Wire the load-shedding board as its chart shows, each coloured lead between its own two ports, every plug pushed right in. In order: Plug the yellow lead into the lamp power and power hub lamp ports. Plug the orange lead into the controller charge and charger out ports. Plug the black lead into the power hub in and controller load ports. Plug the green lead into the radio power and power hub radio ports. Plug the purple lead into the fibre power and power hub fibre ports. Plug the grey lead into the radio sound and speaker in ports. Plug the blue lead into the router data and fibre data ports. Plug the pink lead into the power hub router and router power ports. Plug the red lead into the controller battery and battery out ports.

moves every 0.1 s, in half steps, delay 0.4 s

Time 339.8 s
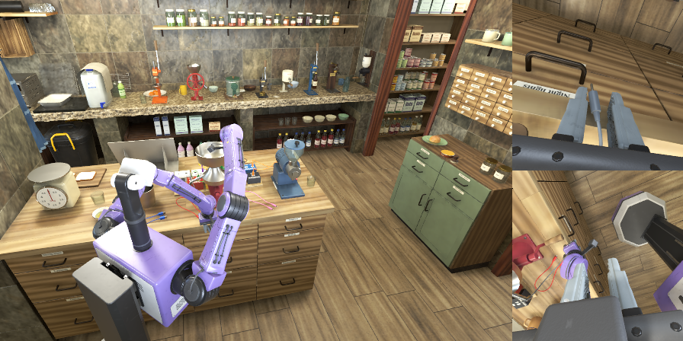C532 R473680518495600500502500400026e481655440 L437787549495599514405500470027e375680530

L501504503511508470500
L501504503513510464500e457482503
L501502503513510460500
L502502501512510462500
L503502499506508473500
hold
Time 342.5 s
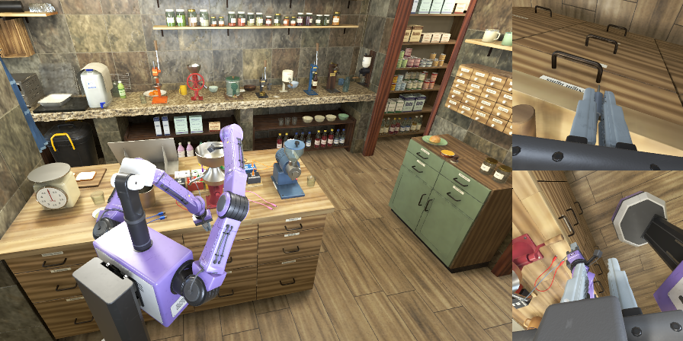C532 R473680518495600500502500400026e481655440 L437783550519596522405524479011e365675530

L426418550504520522500
L409434564508530513500e411484497
L401456574515538507500e393496502
L400470578516542503500e382510503
L401478582518544502500e380522502
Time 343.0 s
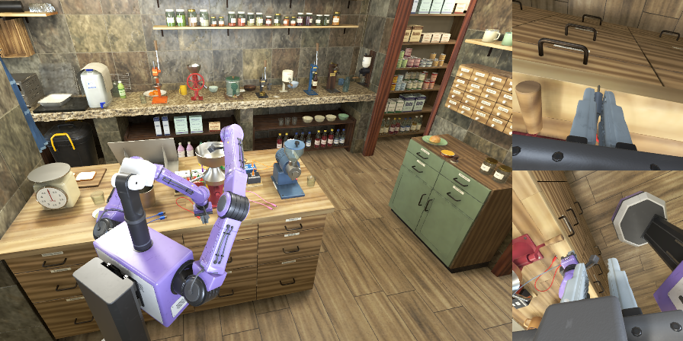C532 R474680518495600500502501400026e481655440 L432771553500598519402504481011e364671528

L403482583516544501500e377532497
L406484586517544499500e378542493
L407484588518544497500e380554490
L413484592518544495500e387562486
L416482595518544495500e398570485
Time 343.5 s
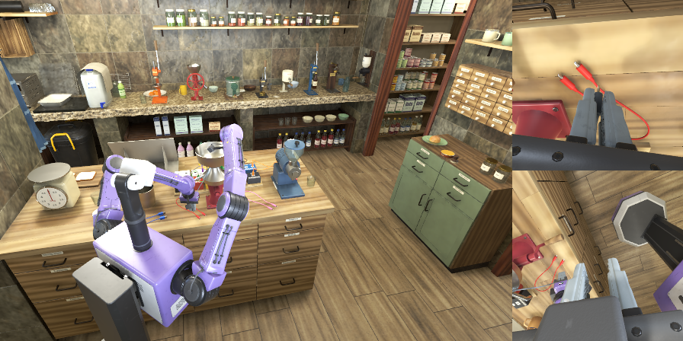C532 R473680519495600500502501400026e481655440 L412762569503596528400501508010e343671528

L423480600516544495500
L427476605516542495500
L436472612515542492500
L445468617515540492500
L456466622516538490500
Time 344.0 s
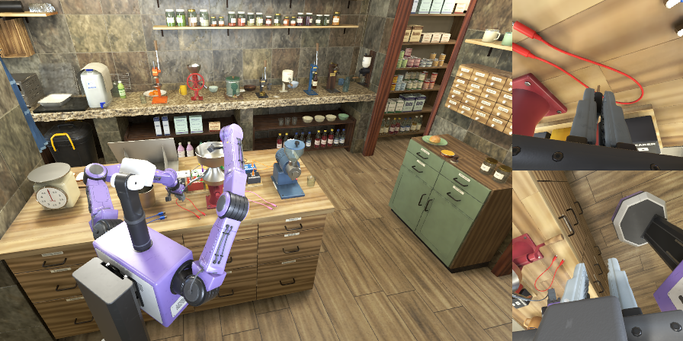C532 R473680518495600500502501400026e481655440 L396759585514592536407501536010e319682526

L466464623513536492500
L479470609511528493500
L489478589508520494500
L496484572506514495500
L501488565505510497500
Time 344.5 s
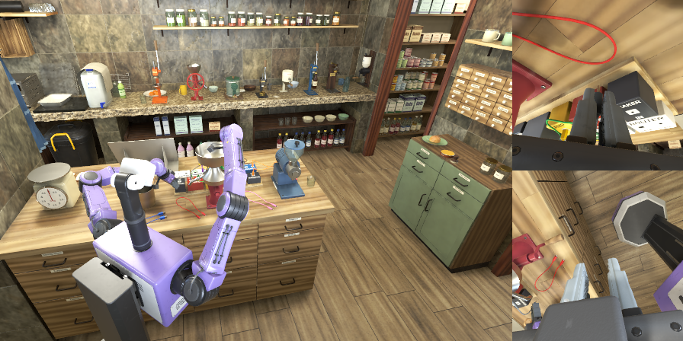C532 R473680518495600500502501400026e482655440 L382753610532587538423500564011e311692526

L504496562
L507508557
L508518542
L506522527
L505516512
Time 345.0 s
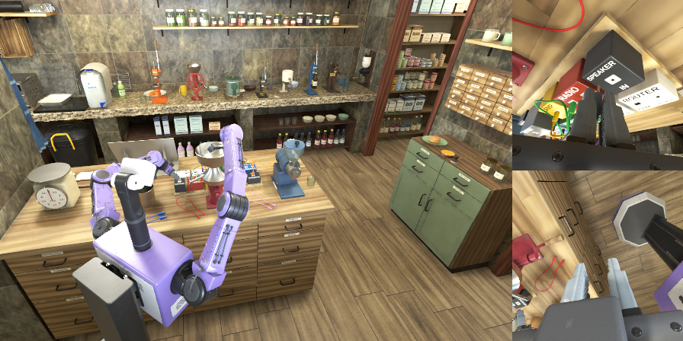C532 R473680518495600500502501400026e482655440 L380749628539584537432500573011e320693532

hold
hold
hold
hold
L500502500
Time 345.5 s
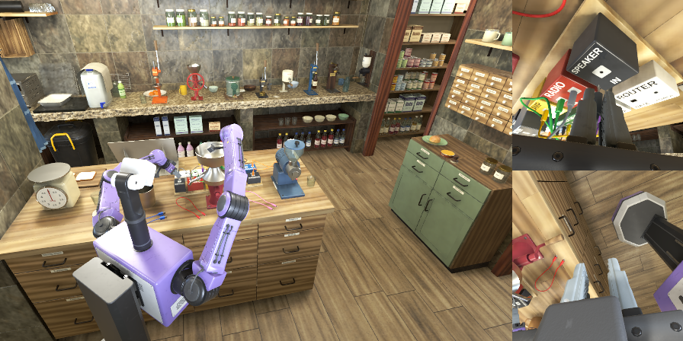C532 R473680519495600500502500400026e482655440 L381752635540584537432500573011e329696537

L498504499
L497508497
L497512497501500498500
L497514497
L495514496
L495512496498500499500
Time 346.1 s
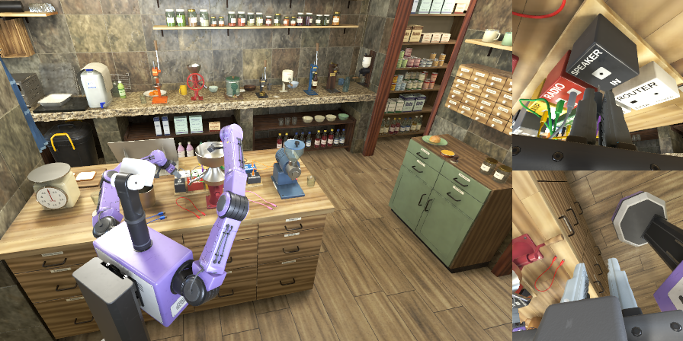C532 R473680519495600500502500400026e482655440 L381753635539584537432499573011e329697537

L497508497
hold
hold
L500500500
hold
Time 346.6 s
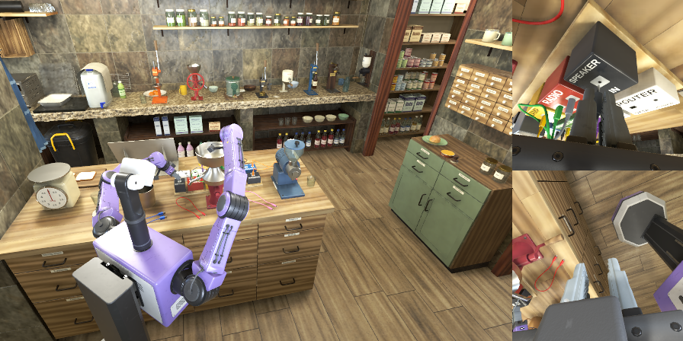C532 R473680519495600500502500400026e482655440 L380756634540584537432500573011e328697536

hold
hold
hold
L500502500
L500504500
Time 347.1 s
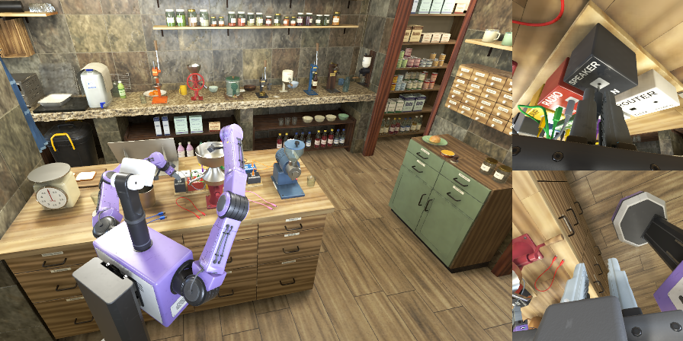C532 R473680518495600500502500400026e482655440 L379756634540584537432501573011e328698537

L500508500
L500508500
L501510498
L501510498
L501510498
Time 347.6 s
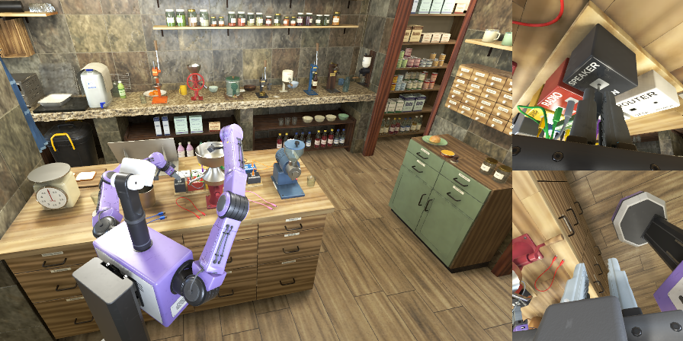C532 R473680518495600500502500400026e482655440 L379756634540584537432501573011e328698537

L501510498
hold
hold
L500506500
hold
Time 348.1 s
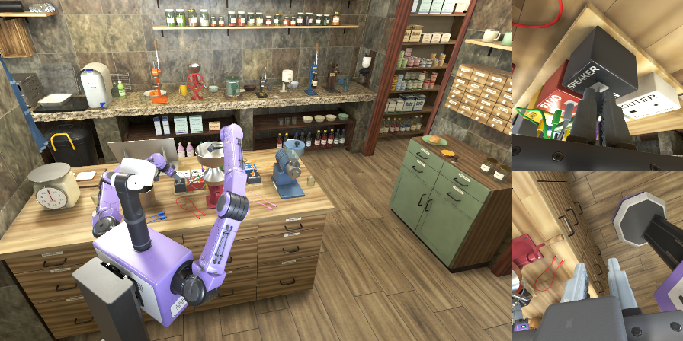C532 R473680518495600500502501400026e482655440 L379758634540584537432500573011e328698537

L501506498
hold
L500508500
hold
L501508498
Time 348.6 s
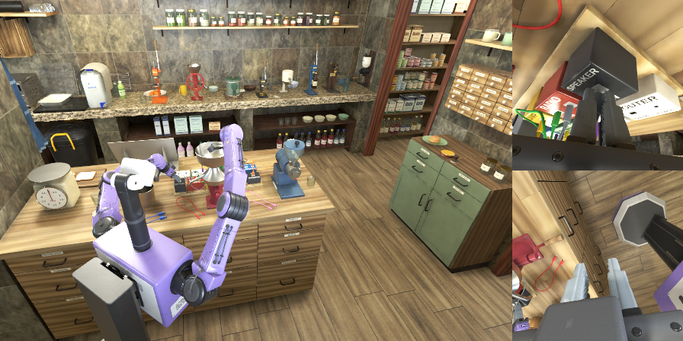C532 R473680518495600500502501400026e482655440 L379758634540584537432500573011e328699537

hold
L503508499
L500508500
hold
L498508499
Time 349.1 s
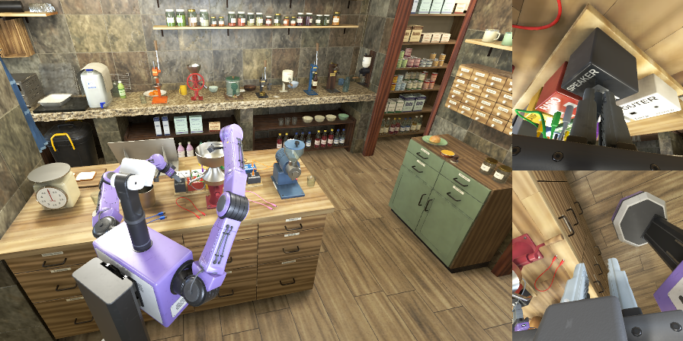C532 R473680518495600500502501400026e482655440 L379759634540584537432500573010e328699537

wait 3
L500510500500498500500
hold
L500512500
L499514502500500500500
L499516502
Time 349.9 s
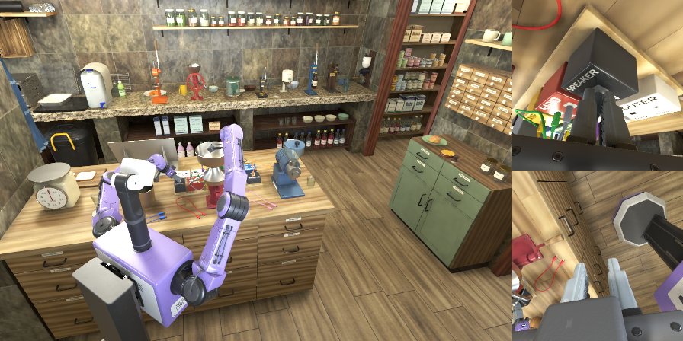C532 R473680518495600500502501400026e482655440 L379759634541583537432500573010e328699537

L499516502500500500500
L499518502
L499518502500500500500
hold
L499520502
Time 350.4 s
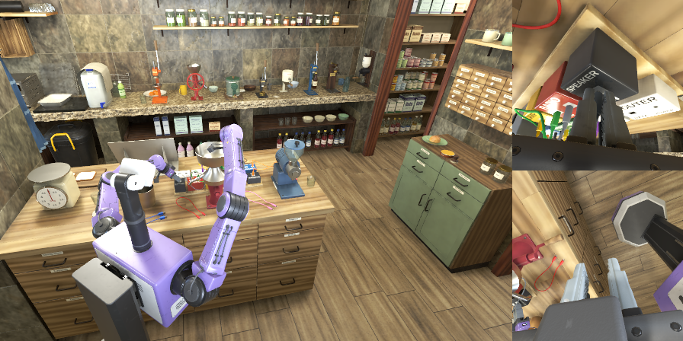C532 R473679518495600501502501400026e482655440 L379759634541582539431500573011e327699536

L501520504500500500500
hold
L501522504
L501520504500502500500
hold
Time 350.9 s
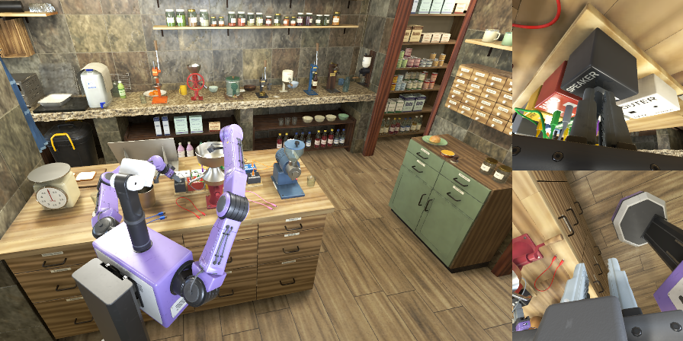C532 R473679518495600501502501400026e482655440 L379759634542581540431500572011e326699536

L501518504
L501516504
L499512502
hold
hold
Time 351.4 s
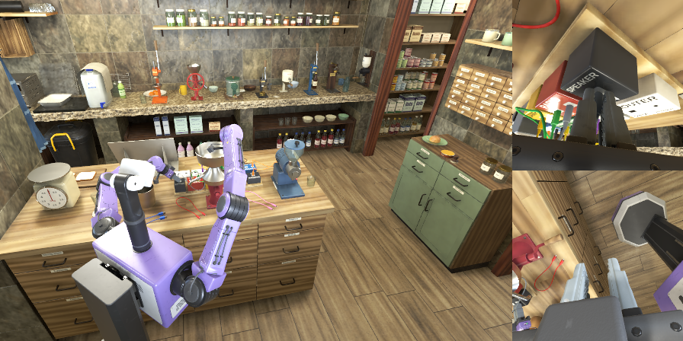C532 R473679517495600501502501400026e482655440 L379759634543580541431499573011e325699536

hold
L501510503
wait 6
L499510502
hold
L499510504
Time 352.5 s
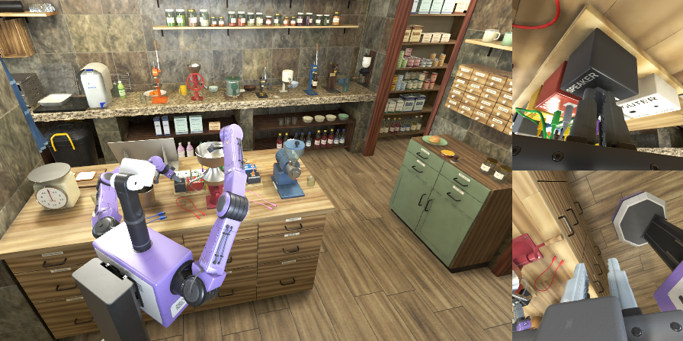C532 R473679518495600501502501400026e482655440 L379759634543581541432500573011e325699536

L501508504
L503510505
L503510503
hold
L502510501
hold
L504510501
L503510499
L501510498
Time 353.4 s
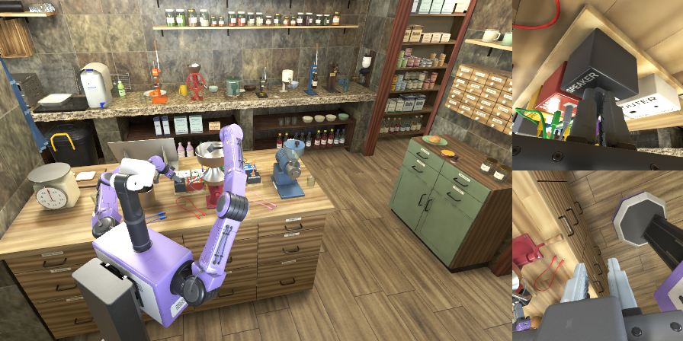C532 R473679518495600501502501400026e482655440 L379759634543581541432500573011e326699536

L498510499
hold
hold
L498508499
L497508501
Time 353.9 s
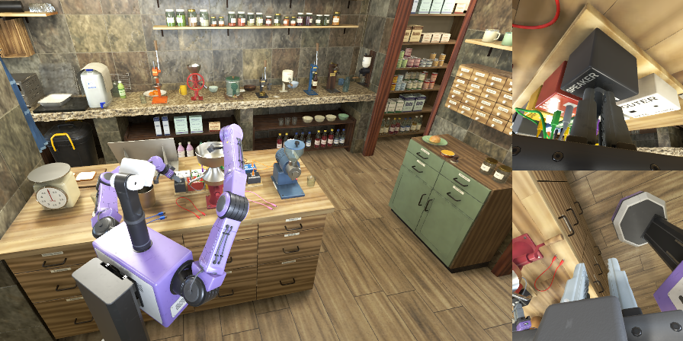C532 R473679518495600501502501400026e482655440 L379759634543581541431499573010e325699536

L495510503
L497510503
L498508506
hold
L498510506
L498510508
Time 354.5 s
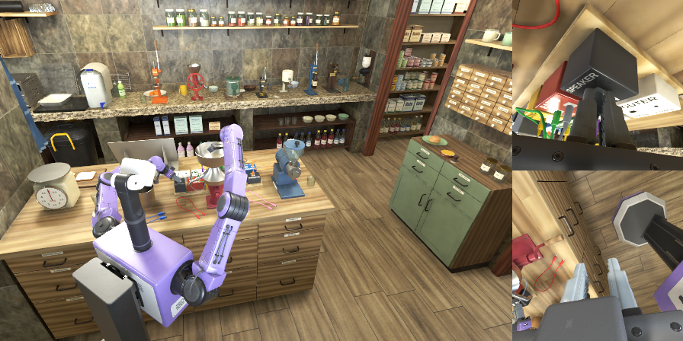C532 R473680518495600500502501400026e482655440 L379759634543581541432500573011e325699536

L500510508
L502510507
hold
L502510507
L504510508
